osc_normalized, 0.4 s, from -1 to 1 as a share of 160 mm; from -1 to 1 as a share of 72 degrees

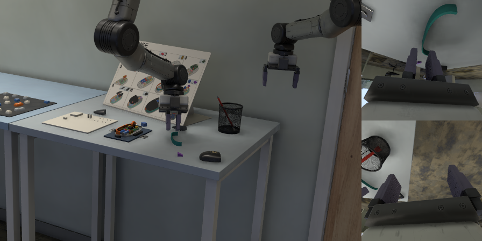R 54 -265 197, 0 0 -100, -43 -90 0, 94. L 68 122 52, -39 11 -91, -26 -97 0, 20. Base. Camera -1479 734 542, 89 -37 -27, -36 -93 6

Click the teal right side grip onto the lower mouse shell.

[0.000, 0.000, 0.000, 0.000, 0.000, 0.000, -1.00, 0.003, 0.000, -0.045, 0.000, 0.000, 0.000, 0.57, 0.000, 0.000, 0.000]
